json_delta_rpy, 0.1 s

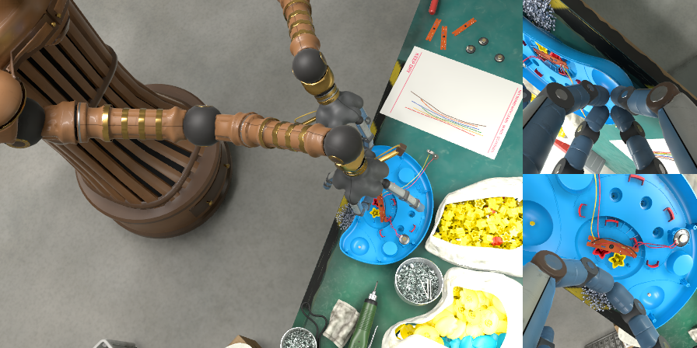R 926 -52 840, 26 0 -97, 1 -100 1, 0, tips 0 -8 163, 122 0 174, 0 9 163, -122 0 174. L 855 72 820, 56 -25 -79, -79 13 -60, 10, tips 0 15 179, 15 0 179, 0 -15 179, -15 0 179. Camera 1021 -472 2180, -26 26 -93, 91 39 -15

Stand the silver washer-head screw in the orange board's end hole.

{"right": {"position": {"x": 0.3, "y": 3.9, "z": -8.4}}}
